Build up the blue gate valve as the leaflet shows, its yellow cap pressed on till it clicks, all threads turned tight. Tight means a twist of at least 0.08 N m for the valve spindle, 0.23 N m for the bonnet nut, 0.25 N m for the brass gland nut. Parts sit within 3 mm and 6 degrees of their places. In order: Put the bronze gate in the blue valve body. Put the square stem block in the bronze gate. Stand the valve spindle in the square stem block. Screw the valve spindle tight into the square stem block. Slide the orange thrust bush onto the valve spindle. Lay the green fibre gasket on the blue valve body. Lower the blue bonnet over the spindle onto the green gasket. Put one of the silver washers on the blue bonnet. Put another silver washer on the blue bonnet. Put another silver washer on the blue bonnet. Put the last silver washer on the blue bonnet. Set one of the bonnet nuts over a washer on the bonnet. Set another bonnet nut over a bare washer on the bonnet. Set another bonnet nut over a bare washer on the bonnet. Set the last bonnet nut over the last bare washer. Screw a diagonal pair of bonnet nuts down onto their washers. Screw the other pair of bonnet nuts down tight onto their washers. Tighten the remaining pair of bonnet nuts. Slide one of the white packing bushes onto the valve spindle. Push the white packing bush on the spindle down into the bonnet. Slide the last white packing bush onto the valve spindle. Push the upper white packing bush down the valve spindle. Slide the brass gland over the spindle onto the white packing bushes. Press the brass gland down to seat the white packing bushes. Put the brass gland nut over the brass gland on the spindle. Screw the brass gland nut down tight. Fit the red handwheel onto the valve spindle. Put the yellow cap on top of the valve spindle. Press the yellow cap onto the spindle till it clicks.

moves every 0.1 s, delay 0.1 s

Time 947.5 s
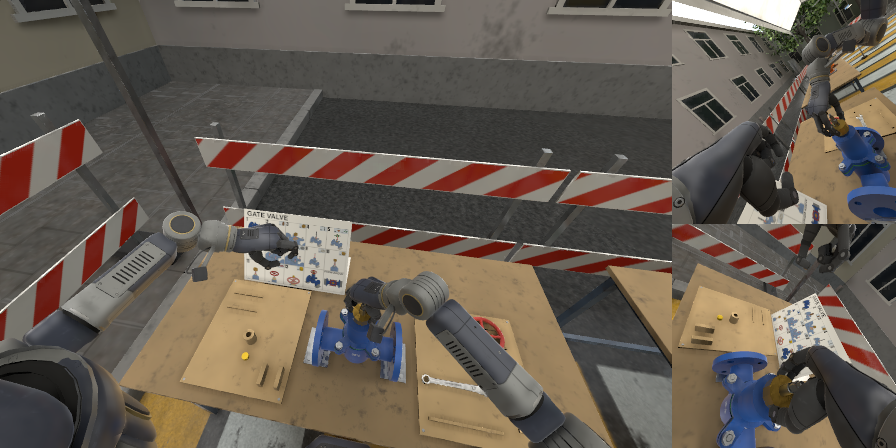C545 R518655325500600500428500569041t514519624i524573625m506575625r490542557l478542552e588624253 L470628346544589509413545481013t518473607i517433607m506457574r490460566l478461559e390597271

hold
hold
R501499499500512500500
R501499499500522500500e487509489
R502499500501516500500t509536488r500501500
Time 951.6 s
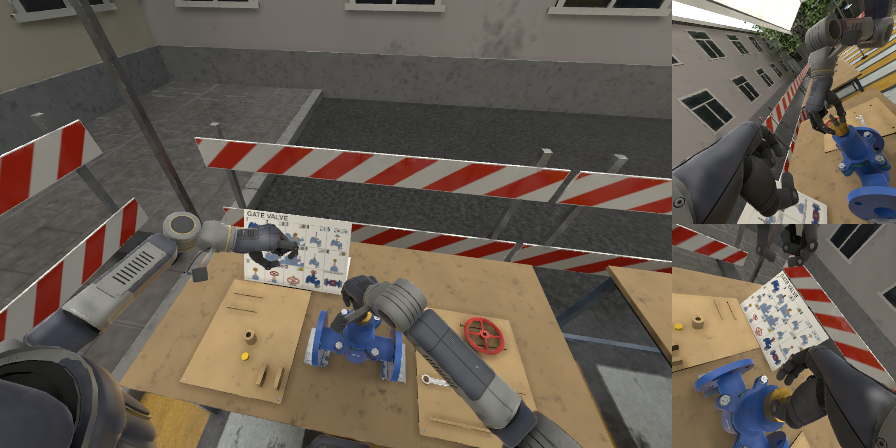C545 R513651325500600500459500591029t516525625i524569625m506570626r490539564l478539557e580627254 L470629346544589509413545481013t518473607i517433607m506457574r490460566l478461559e390598271

Rr500501502l501500502
R501498499t500496500i500504500m500504500
R502492499t500488500i500512500m500512500
R504486498t500484500i500515500m500515500l500500501
R504486498
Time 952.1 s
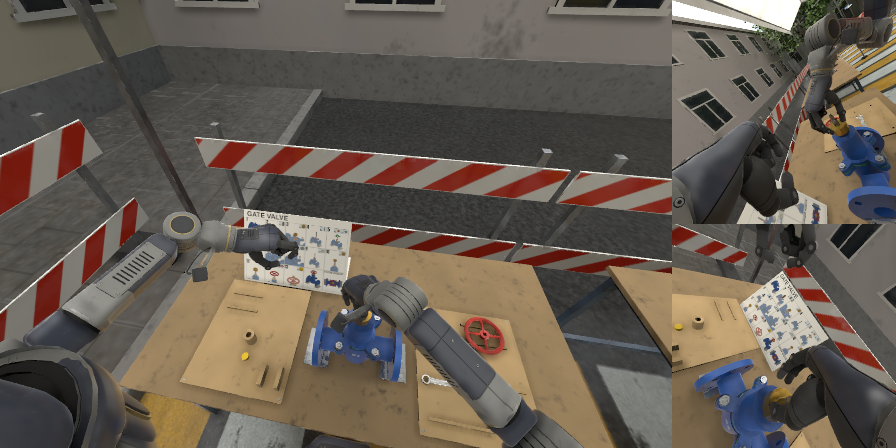C545 R513650325500600500459500591038t515521624i524574626m507574625r490540566l479539559e580627254 L470629346544589509413545481013t518473607i517433607m506457574r490460566l478461559e390598271

R504487498e505495508
R505488498t500498500i500502500e506495507
R506488498
R507487498
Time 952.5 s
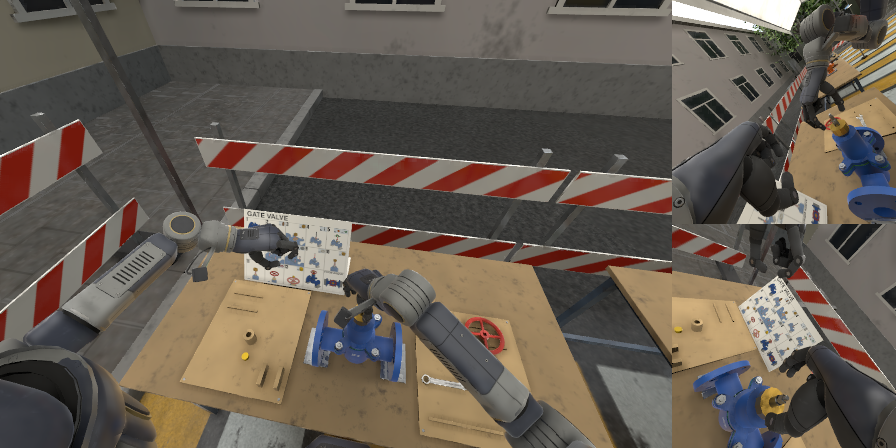C545 R515644325500600500459500591061t515508624i524585626m507585625r490540566l478539559e582625257 L470629346544589509413545481013t518473607i517433607m506457574r490460566l478461559e390598271

R507485499
R506489499
R503494498
hold
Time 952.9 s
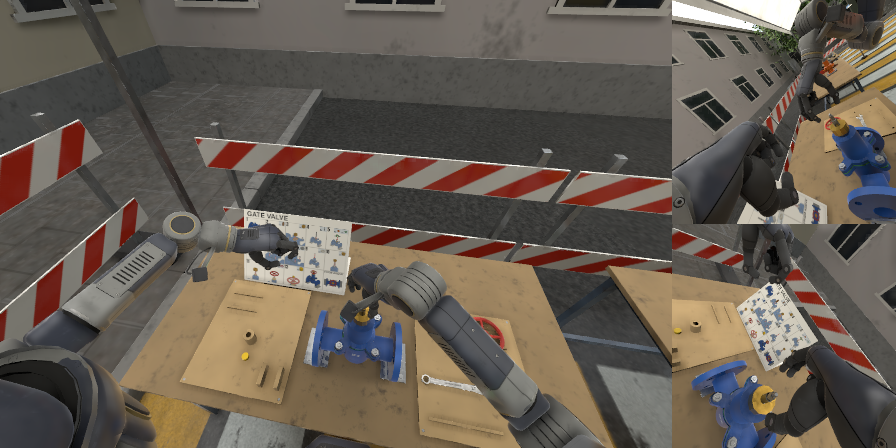C545 R517638325500600500459500591062t515508624i524585626m507585625r490540566l478539559e583624259 L470629346544589509413545481013t518473607i517433607m506457574r490460566l478461559e390598271

hold
hold
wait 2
R501502499501494500500t500501500i500499500m500499500
R502505499501486500500
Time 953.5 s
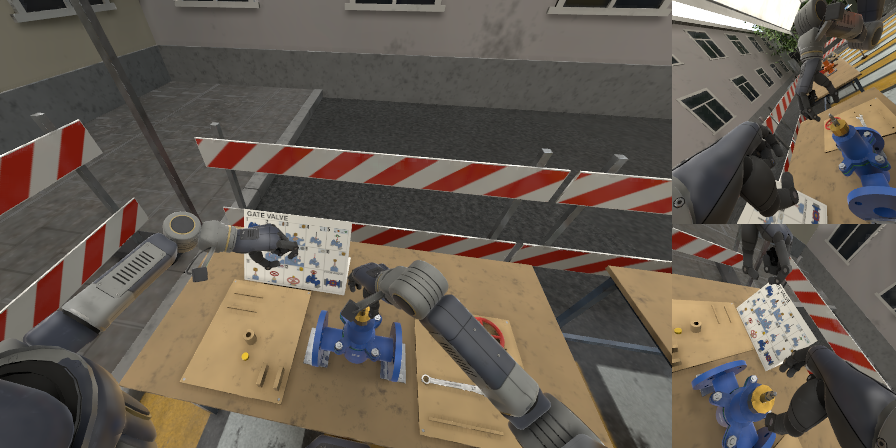C545 R518638325500600500459500591062t515508624i524585626m507585625r490540566l478539559e583624259 L470629346544589509413545481013t518473607i517433607m506457574r490460566l478461559e390598271

R502509499500480500500
R502511500500475500500
R502511500500473500500
R502511500500474500500
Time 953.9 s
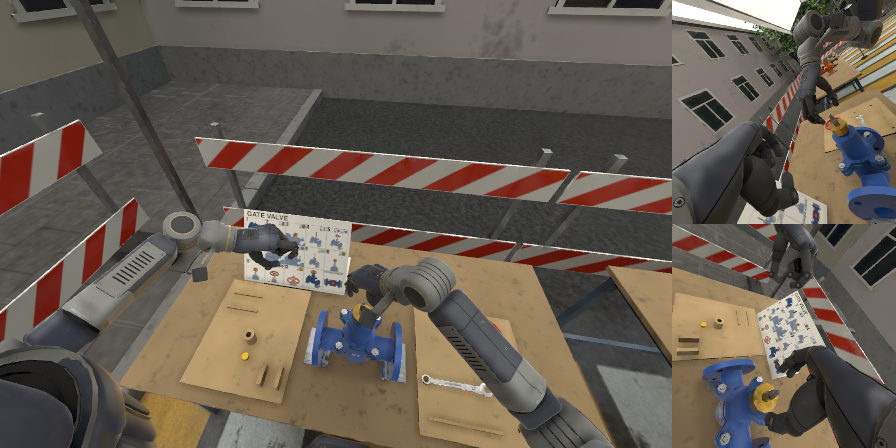C545 R518642325500600500434500575060t515509624i524584626m507584625r490540566l478539559e587623258 L470629346544589509413545481013t518473607i517433607m506457574r490460566l478461559e390598271

R501509500500478501500e510490508
R501507499500484501500e508492507
R501509499500490500500
R501513498500494500500
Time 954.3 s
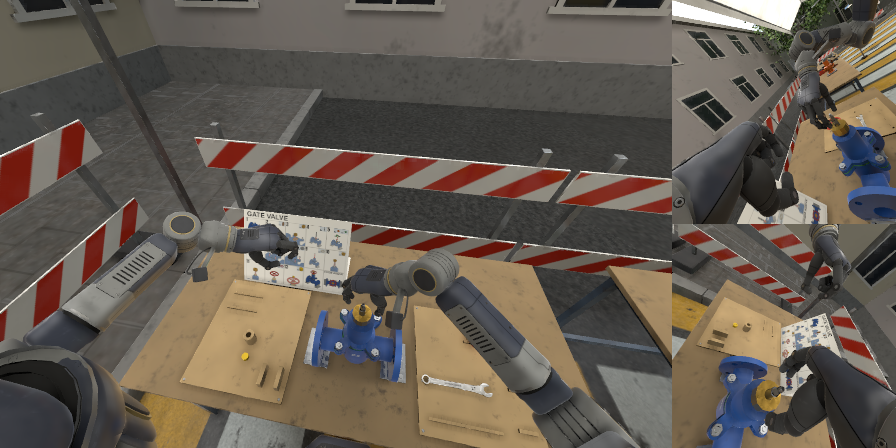C545 R518646325500600500413500550060t515509624i524584626m507584625r490540566l478539559e591619260 L470629346544589509413545481013t518473607i517433607m506457574r490460566l478461559e390598270

R500517498500496500500
R500520499500497500500
R501515499500498500500
R501507499
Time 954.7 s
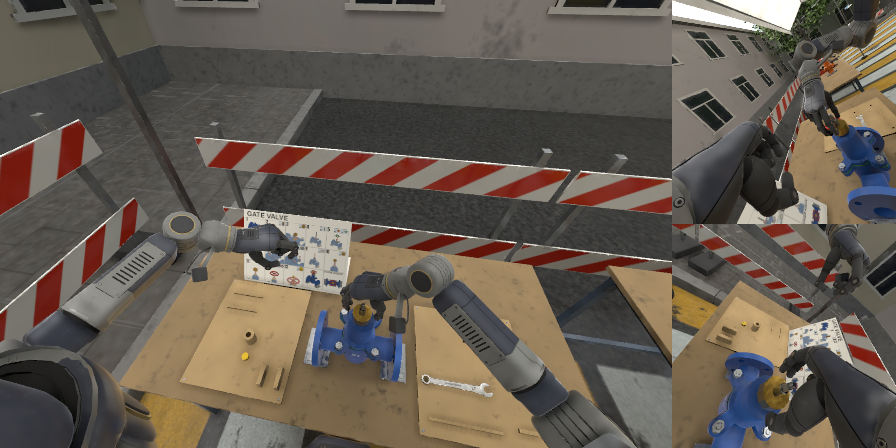C545 R518653326500600500410500543060t515509624i524584626m507584625r490540566l478539559e590620259 L470629346544589509413545481013t518473607i517433607m506457574r490460566l478461559e390598271

hold
R500500498
hold
hold
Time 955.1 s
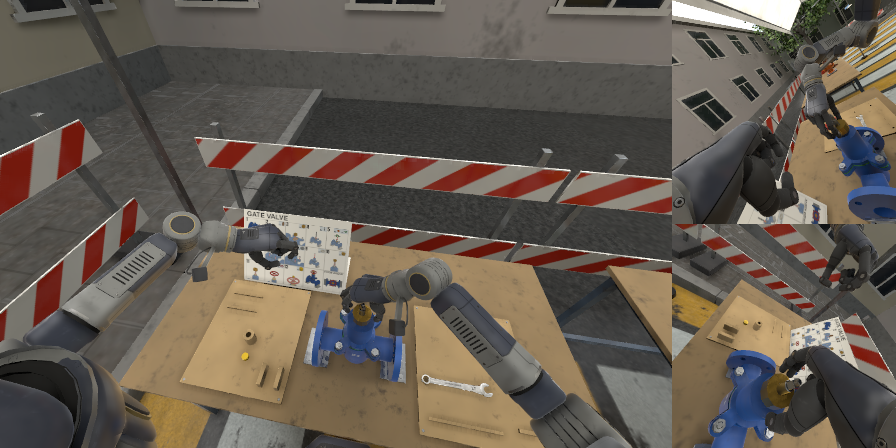C545 R518656325500600500409500542060t515509624i524584626m507584625r490540566l478539559e590621258 L470629346544589509413545481013t518473607i517433607m506457574r490460566l478461559e390598270

hold
Rt500505500i500495500m500495500
hold
Rt500505500i500495500m500495500
R501500499501501500500t500504500i500495500m500495500
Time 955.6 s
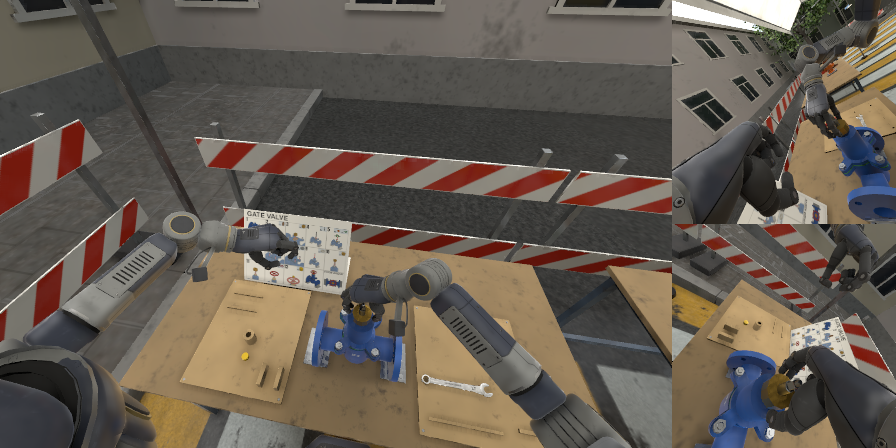C545 R518656325500600500409500542052t515513624i524580626m507580625r490540566l478539559e590621258 L470629346544589509413545481013t518473607i517433607m506457574r490460566l478461559e390598270

R501500499501502500500t500504500i500495500m500495500
R501499499500504500500t500504500i500495500m500495500
R501499499500511500500t500499500i500499500m500495500
R501499499500517500500t500505499i499497499m500498499
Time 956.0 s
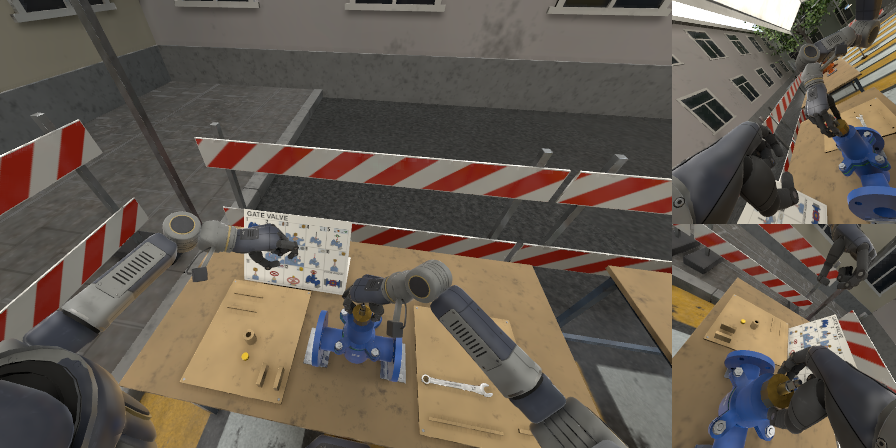C545 R518656326500600500412500547045t515516625i524576626m507575625r490540566l478539559e590621257 L470629346544589509413545481013t518473607i517433607m506457574r490460566l478461559e390598270

R501499498500513500500t502519496i499490498m499492497r500500497l500500498
Rt503532492i498484497m499487496
Rt505534490i498483496m499484495r500500497l501500497
Rt505534490i498481496m500483495r500500497
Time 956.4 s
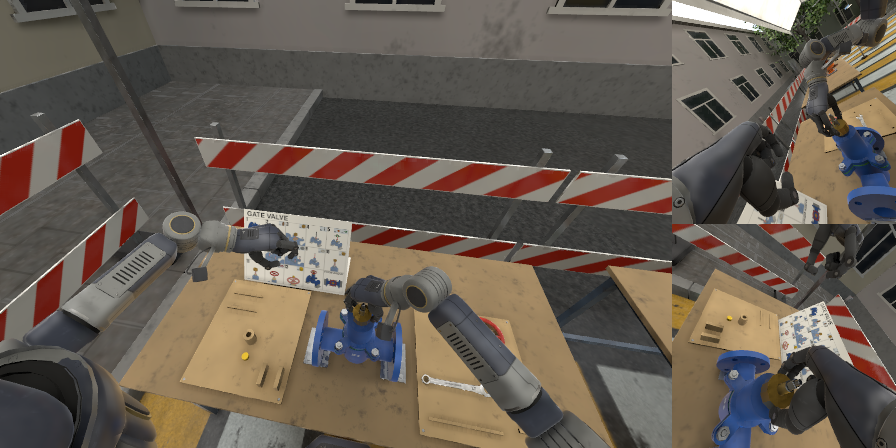C545 R518656325500600500420500560041t513518624i524575625m506574625r490540563l478539557e587624253 L470629346544589509413545481013t518473607i517433607m506457574r490460566l478461559e390598270

Rt506534490r500500497l501501498
Rr500500497l501501498
Rr500500497l500500498
Rm499483494l500500498
R500499498500501500500r500501497l500500498
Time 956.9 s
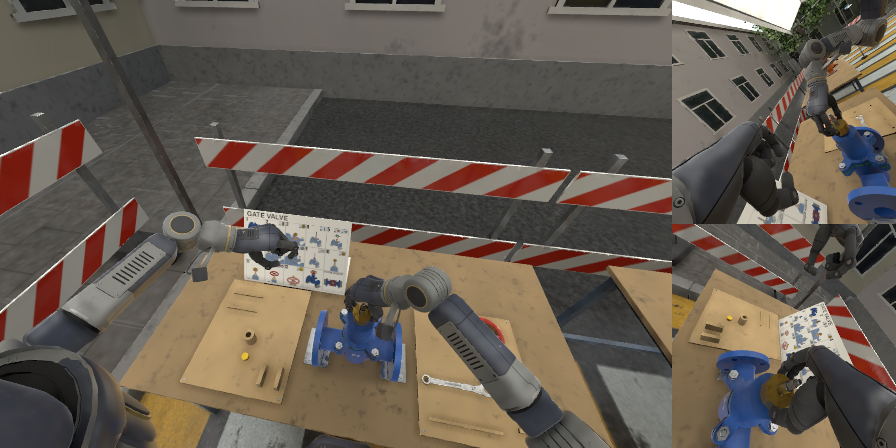C545 R518656325500600500420500560041t514518624i524574625m507574625r490540560l479540554e587624253 L470629346544589509413545481013t518473607i517433607m506457574r490460566l478461559e390598270

R501500498500508500500
R501499498500514500500r500501498l500501498
R501499499500510500500t508534489r500501498
R501499499500504500500t511534490
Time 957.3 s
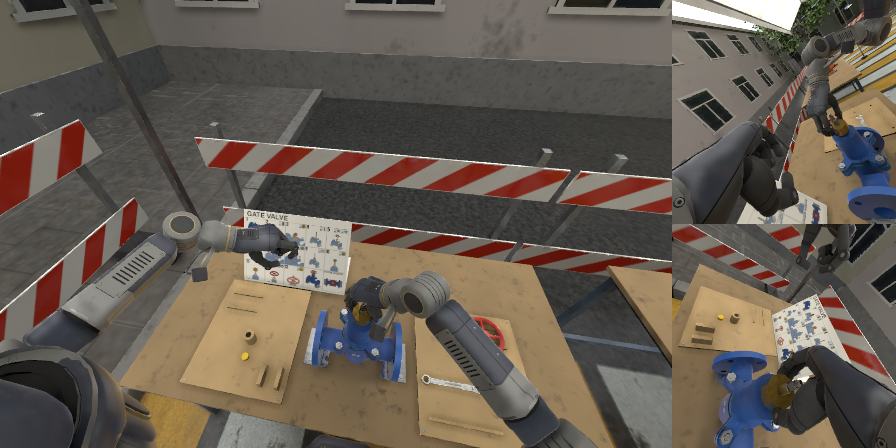C545 R518656325500600500427500569041t509518624i525574625m507574625r490541557l478541552e586626251 L470629346544589509413545481013t518473607i517433607m506457574r490460566l478461559e390598270

Rt513535490r499501499l500501499
hold
R502499499t514535489r500501500
hold
Rt515535489m498482494r500501500
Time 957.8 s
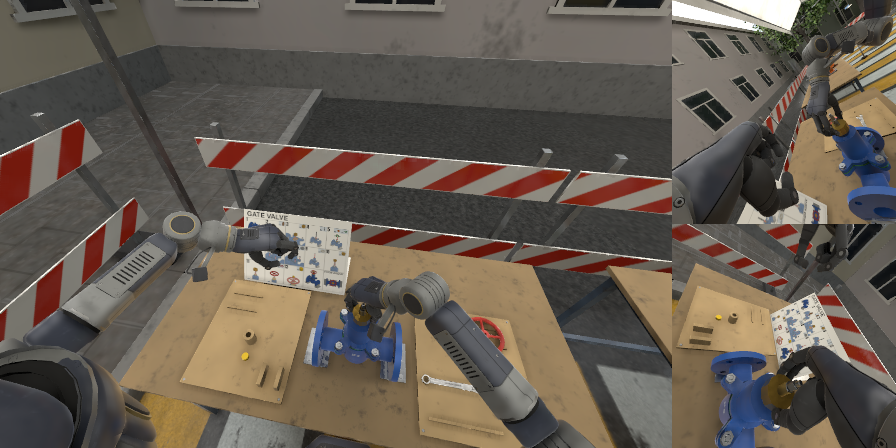C545 R518656325500600500428500569041t510518624i525573625m507574625r490543556l478542551e585626251 L470629346544589509413545481013t518473607i517433607m506457574r490460566l478461559e390598270

hold
hold
Rt515535489i496481495m500484494
hold
R500500497
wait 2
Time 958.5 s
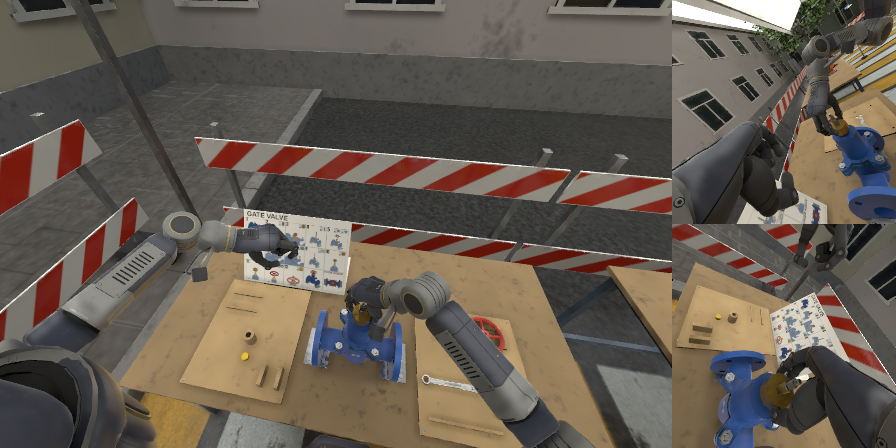C545 R518656325500600500428500569040t512518624i526574626m505573625r490543556l478542551e585626250 L470629346544589509413545481013t518473607i517433607m506457574r490460566l478461559e390598270

R500500497500509500500t516535489i495480495e496503497
R500499497500516500500
R500499497500512500500
hold
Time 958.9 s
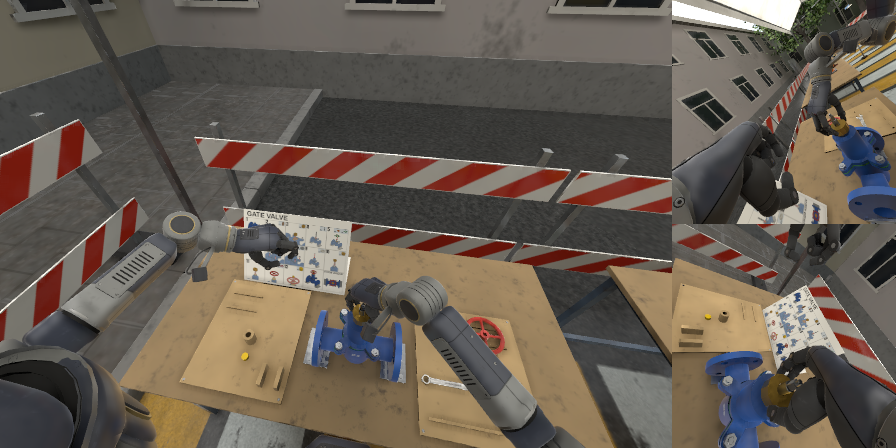C545 R518655325500600500437500578041t517518624i526574626m505574625r490543556l478542551e583627249 L470628346544589509413545481013t518473607i517433607m506457574r490460566l478461559e390597270

R501500499500503500500
hold
R502499499
Rt509535489
